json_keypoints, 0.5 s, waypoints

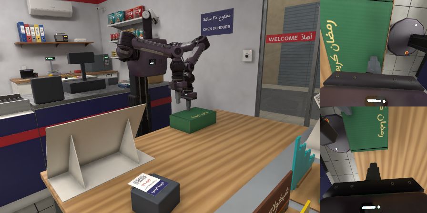R 517 -158 198, 0 0 -100, 100 1 0, 0. L 443 15 100, 0 0 -100, -100 0 0, 0. Base. Camera 1382 -1033 493, -74 62 -25, 65 76 -5
{"right": {"points": [516.9, -158.5, 317.5, 507.0, -158.2, 197.5, 527.0, -158.0, 197.6]}, "left": {"points": [443.6, 15.6, 220.0, 433.1, 15.3, 100.1, 453.1, 15.3, 100.0]}, "base": [0.0, 0.0, 0.000]}

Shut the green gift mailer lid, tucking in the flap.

{"right": {"points": [517.1, -158.6, 317.4, 507.1, -158.2, 197.4, 527.3, -158.1, 197.4]}, "left": {"points": [442.6, 16.3, 210.3, 432.0, 15.8, 90.3, 452.2, 15.8, 90.3]}}
